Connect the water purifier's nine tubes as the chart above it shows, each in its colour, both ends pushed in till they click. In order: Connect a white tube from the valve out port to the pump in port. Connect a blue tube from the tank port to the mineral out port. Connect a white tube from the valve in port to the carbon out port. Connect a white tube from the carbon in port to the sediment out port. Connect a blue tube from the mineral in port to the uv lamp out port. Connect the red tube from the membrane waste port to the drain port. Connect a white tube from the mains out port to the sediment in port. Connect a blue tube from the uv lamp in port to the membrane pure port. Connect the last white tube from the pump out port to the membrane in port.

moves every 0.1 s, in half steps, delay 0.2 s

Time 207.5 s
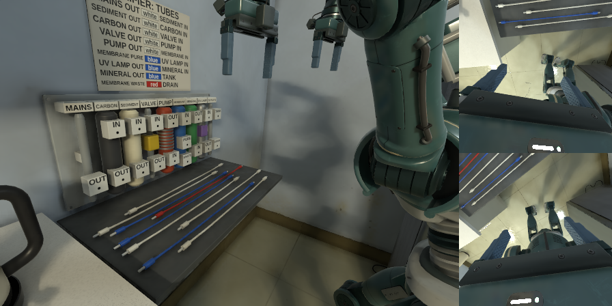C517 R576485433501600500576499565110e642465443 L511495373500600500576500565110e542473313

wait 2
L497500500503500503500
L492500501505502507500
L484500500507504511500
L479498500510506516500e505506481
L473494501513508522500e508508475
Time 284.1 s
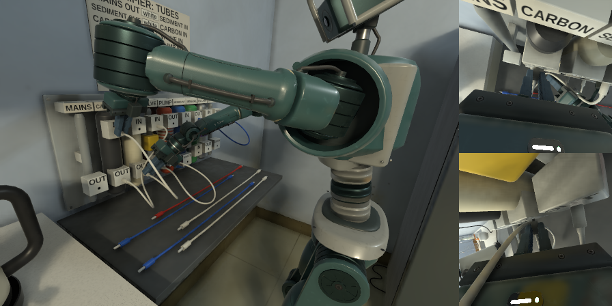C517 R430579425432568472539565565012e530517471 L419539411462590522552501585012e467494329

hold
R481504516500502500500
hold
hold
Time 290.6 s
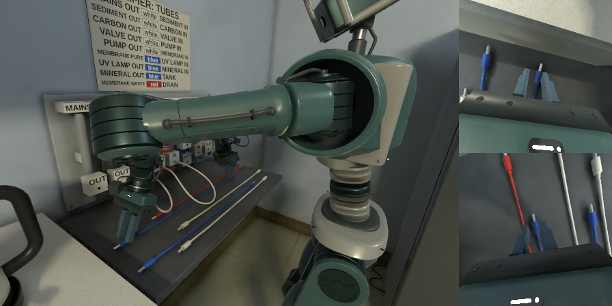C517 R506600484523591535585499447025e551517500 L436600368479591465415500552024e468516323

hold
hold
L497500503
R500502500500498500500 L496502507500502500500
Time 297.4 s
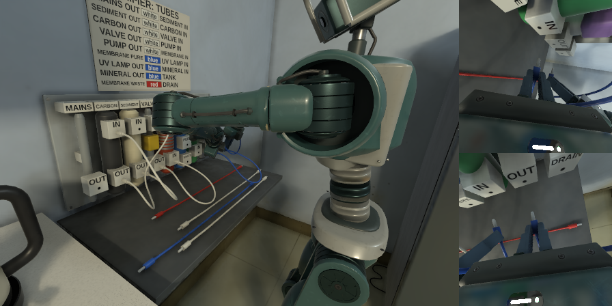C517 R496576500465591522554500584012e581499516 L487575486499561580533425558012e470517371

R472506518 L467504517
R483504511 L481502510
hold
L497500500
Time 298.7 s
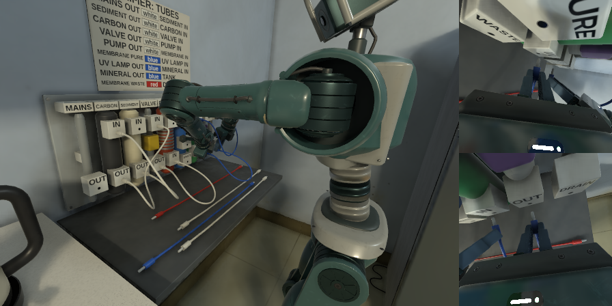C517 R487578505464591521552501585012e574501515 L477577491499560580535425556012e473510379

R489504504 L499504502
R489504504 L499504502
R492502504 L497504503
R492502506 L496502505
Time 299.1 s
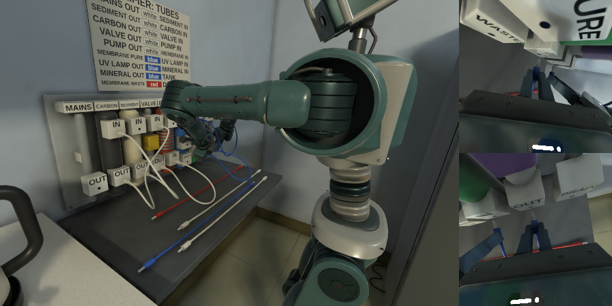C517 R485579506464591521552501585012e572501514 L477578491499560580535425556012e473510380

R492502506 L495500506
R490500505 L492500506
R490500505 L490500505
R492500506 L493498505
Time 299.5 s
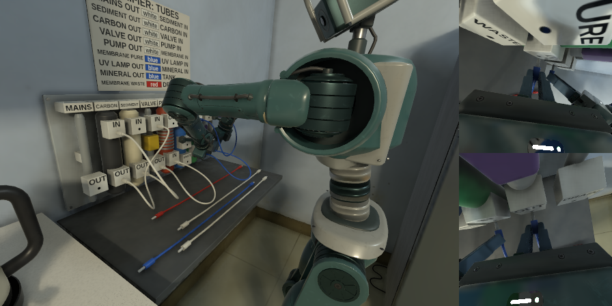C517 R483579507464591521552501585012e571502514 L476579492500560580535425556012e474509381

R490500505 L492500506
R490500505502500501500 L490498505
hold
L493498505503498500500
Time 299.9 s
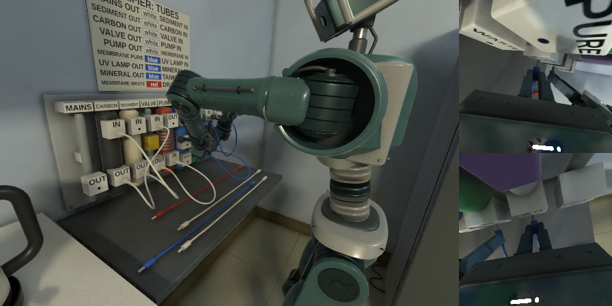C517 R482579508464591521552501585012e570502513 L475579493500560580535425557012e477505385

hold
hold
hold
R495500503 L490498505
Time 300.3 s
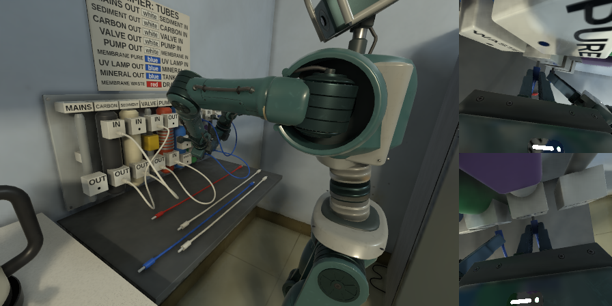C517 R481579508464591522552500585012e569502513 L474579493500560580534425557012e477505385

R489500507503500503500 L485498508502498501500
R485500508 L481498513502496504500
R483500511502500504500e495502496 L481498513e510498513
R478500513 L478498513503498503500e517490520
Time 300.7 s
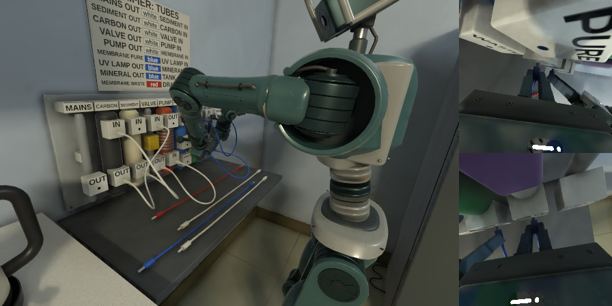C517 R481579508464590522552500585012e569502513 L473579494499560580534425557012e478504387

R477500515502498507500 L473498516503496503500
R480502512
R484500510502500504500 L476496516
hold
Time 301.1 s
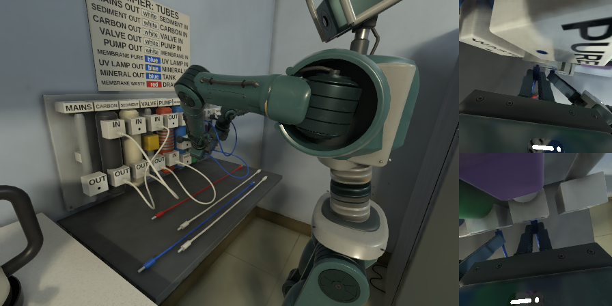C517 R480579509463590522552500585012e568503512 L473579494498560580534425557012e480502390

hold
L476498516
L474498515503498503500
Le505504507
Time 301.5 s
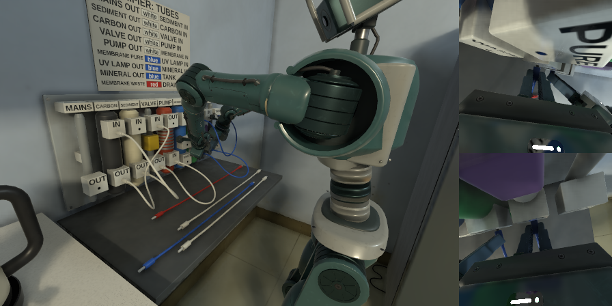C517 R479579509463590523552500585012e568503512 L473579494498560580534425557012e481501391

L481498513503500503500
L480498512
Le505500504
Le502504504
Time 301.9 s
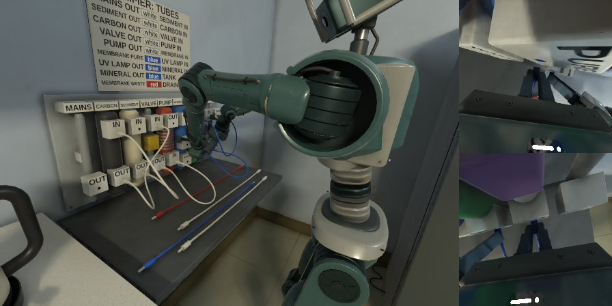C517 R479579509463590522552500585012e568503512 L472579495499559581535425556012e482500392

Le500506503
L480498512502498501500e500506500
hold
hold
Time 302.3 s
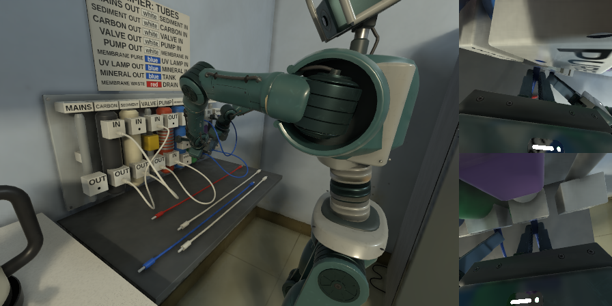C517 R479579509463590522552500585012e568503512 L472579495499559580535425556012e482500393

hold
R492500504500500503500 L490496505502498501500
R501500498500500500500 L500496500500500500500
R503500497498500499500 L501496498501502498500
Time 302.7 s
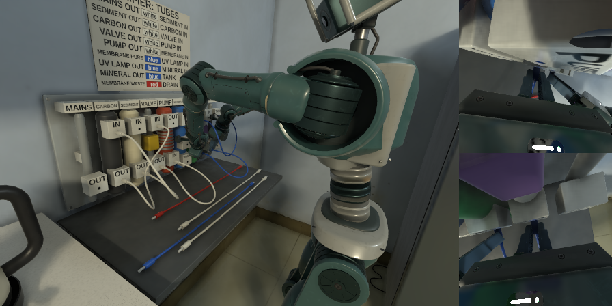C517 R479579509463590522552500585012e568503512 L472579495500560580536425556012e482500393

R503500497
hold
hold
L501500498500500500500
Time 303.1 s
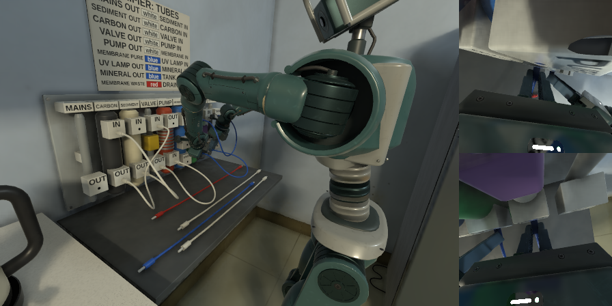C517 R479579509463590522552500585012e568503513 L472579495501560580536425556012e482499392

hold
hold
hold
L500500500
hold
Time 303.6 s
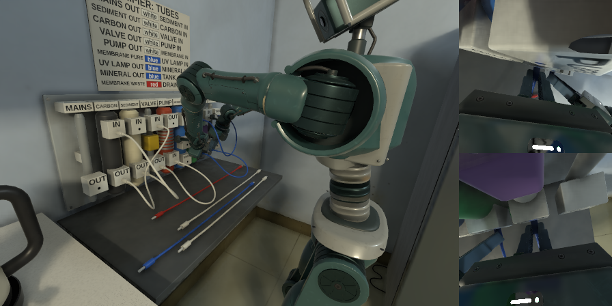C517 R479579509463590522552500585012e569503513 L472579495501560580536425556012e482499392

hold
hold
R504500495498500499512 L501500498500500500512
hold
R503498500
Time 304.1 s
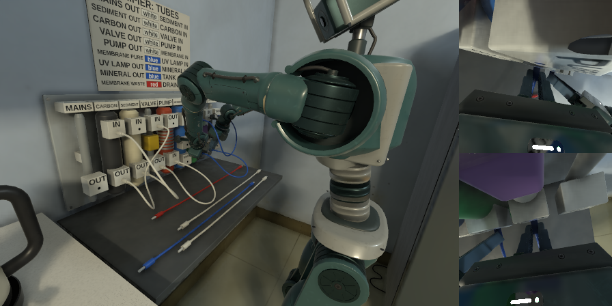C517 R479579509463590522552500585012e569503512 L472579495501560580536425555012e482499392

L500500500
L500500500
R504494498 L502496494
R511488493 L506492487
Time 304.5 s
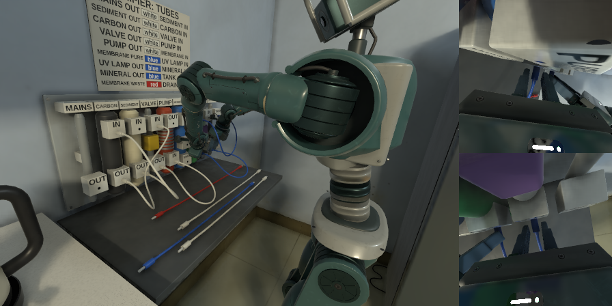C517 R480579509464591521552501585024e569503513 L472579494501560580536425555024e482499392

R522480487502502501500 L516488474498498499500
R534476479500504500500 L529488462496496499500e445552417
R551476467500508500500e515488504 L543486452496494499500e453566410
R569482459500512500500e541484514 L557486448494490498500e467560425
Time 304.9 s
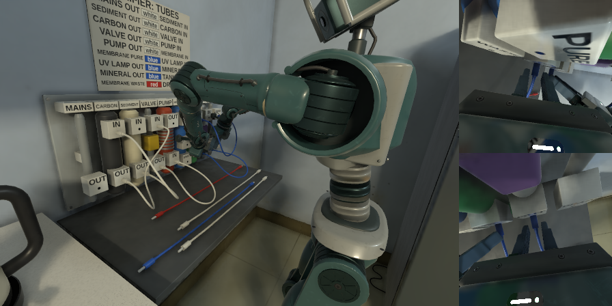C517 R483577507464590522553500585024e571501513 L474578492500560580535425556024e477502385

R583488455500514500500 L571490447491486498500
R588494451500516500500 L579494446490484499500
R585498452498520499500 L578498445488482498500
R579502459498522499500 L566502440487480497500
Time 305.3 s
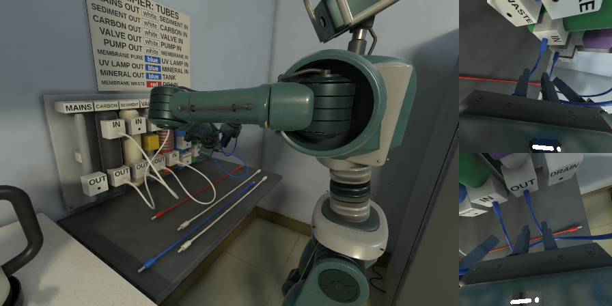C517 R497573499465590525559500581024e580498516 L485575480495564577530427562024e469514369

R570506473501524498500 L547508435485478496500
R560512485501528498500 L527512431483476496500e497488495
R551516496498530499500 L507516427481472495500e495478493
R544518503498532499500 L494516424480470496500
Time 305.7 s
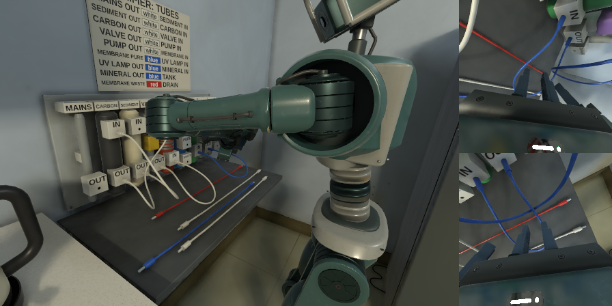C517 R514573490470590530571500570024e587499518 L499574467485570570518433572024e469519366

R540520508500532500500 L490518421478470495500
R540520508500532500500 L489518420478470495500
R542518506498532499500 L489518420478470495500
R542518506498532499500 L489518420478468495500
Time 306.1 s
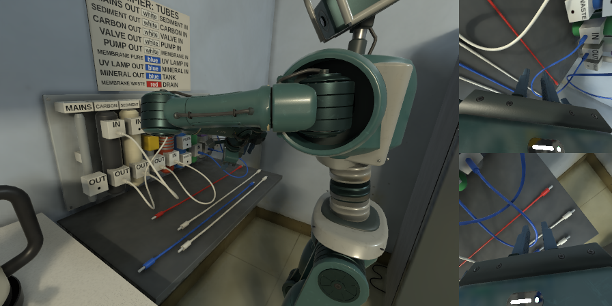C517 R524576491478590536586501551024e589501518 L498577451474579555499443582024e467516362

R542520506501532498500 L489518420478468495500
R538520508501532498500e500506500 L488518422480470496500
R533522510500532500500 L485522425481470495500
R528526510500532500500 L481526429480470493500
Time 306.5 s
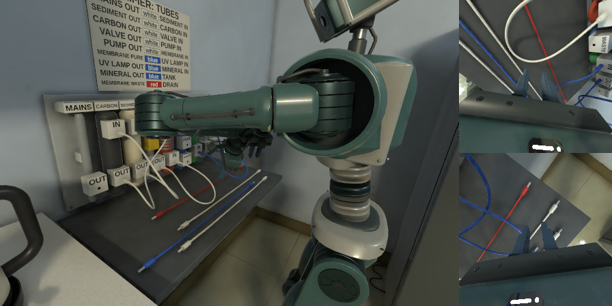C517 R533580492488591540596500529024e591504519 L496580434466587536477456587024e466516357

R524530512500532500500 L476530433478470495500
R517532517500532500500 L470532436480468496500
R514534517500532500500 L469534437480468496500
R514534514500532500500 L471534439481470495500
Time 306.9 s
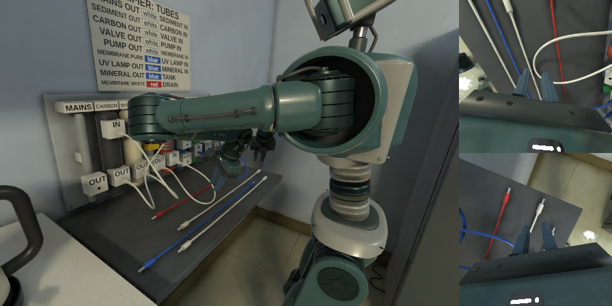C517 R540586495498591542600500505024e591507519 L491585418464592515456469585024e466517352

R514532514500532500500 L469534440481470495500
R513532516500532500500 L471534441480470496500
R506530518500530500500 L466530450481472497500
R496526520500526500500 L461526462484474497500
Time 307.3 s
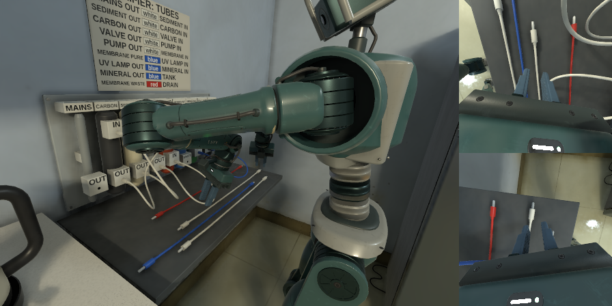C517 R543593498508591541598500480024e591511519 L484593405467594493436483575024e466520346

R481518523500522500500 L453518484487478497500
R466512528500518500500 L446510505490482497500
R454506532500514500500 L440504525491486498500
R446502533500512500500 L436502535493490499500
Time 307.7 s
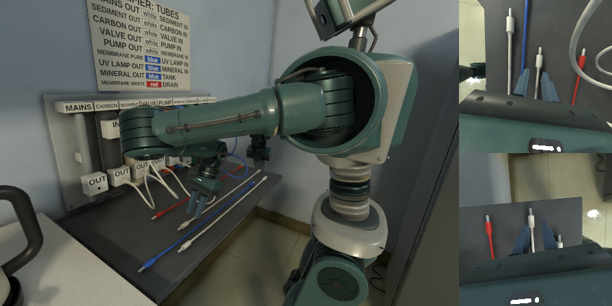C517 R542599502517591539592500461024e588514518 L476599397472593475422493563024e466522343

R445500535500512500500e458498491 L435500537494490498500
R446500533499510502500 L437500531496490499500e502498538
R451500530499508502500 L443500518497494500500e501492527
R457500526500506500500 L449498504497496500500
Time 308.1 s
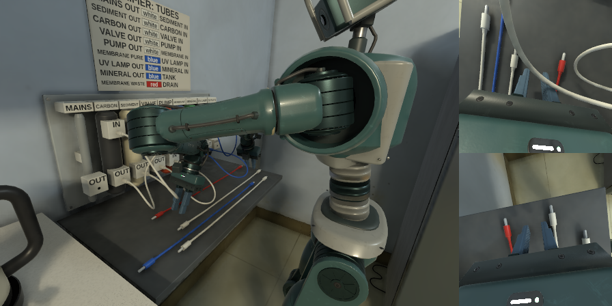C517 R531600510521591537587500451024e580514516 L462599403477591467417499555024e466522351

R465500520 L461500491
R473500516 L472500484
R483500511 L480500483
R489500507 L488500490
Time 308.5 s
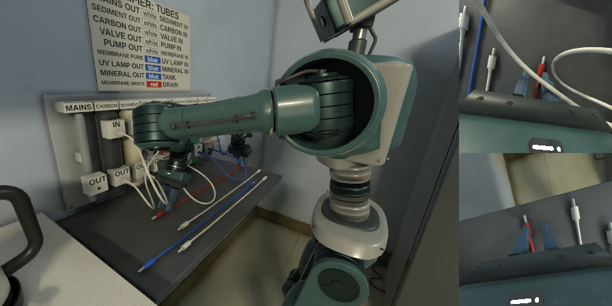C517 R521600515523591535585499447024e573515514 L451599405478591464414500552024e467521354

L494500495500498500500
hold
hold
hold
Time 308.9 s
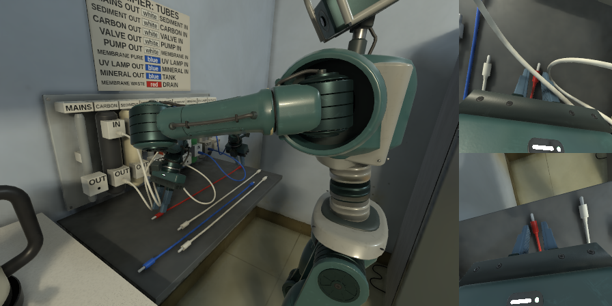C517 R519600517523591536585500447024e571515513 L448599402478591464414500552024e466521352

hold
hold
hold
L502502501
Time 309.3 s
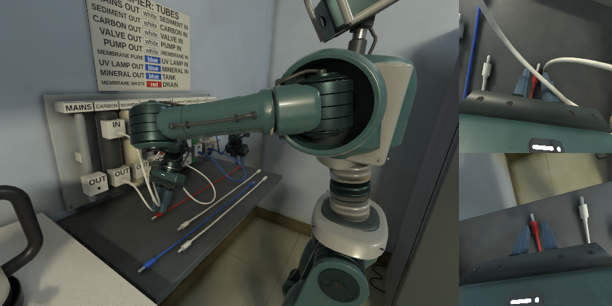C517 R519600517522591536585500447024e571515513 L448599402478591464414500551024e466521352

R499502502 L499506504500502500500
R499504502500498500500 L499508507500504500500
R497504500 L498508509
R497506500500498500500 L498506509500502500500
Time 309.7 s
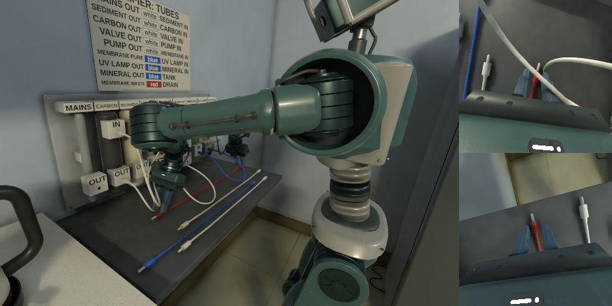C517 R519600517522591536585500447024e571516513 L448600402478591464414500552024e466521352

R497508503 L498508506500504500500
R499508502 L499510504
R498508499 L499510502
R500510500 L500510500
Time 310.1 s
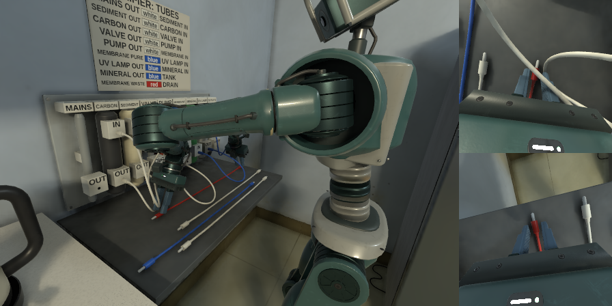C517 R518601518522591536586500449024e571516513 L448601404477591464416499554024e467522354

R499510502 L500510500
R499508502 L500510500
R500506500 L501510498
R500508500 L501510498
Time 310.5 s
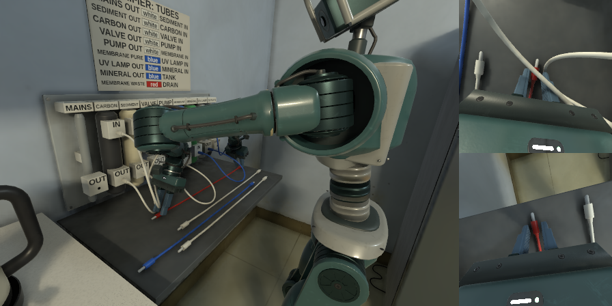C517 R518603518522591536586500449024e570517513 L448603404476591465416499554024e467523354

R500508500 L500508500
R500506500 L501508498
L501508498
hold
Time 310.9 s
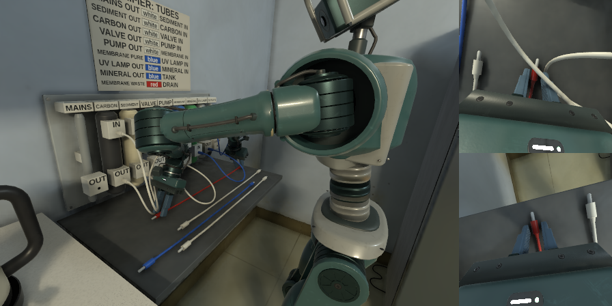C517 R518605518522591536586500449024e570518512 L448604404476590465416499554024e467523355

R500502500500500500476 L501508498500500497476
hold
hold
L501506498
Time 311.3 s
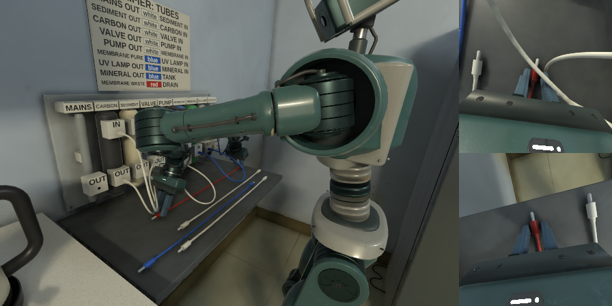C517 R518605517522591536586500449023e570518512 L448605404476590465416498554019e467524355

hold
R499502502
hold
hold
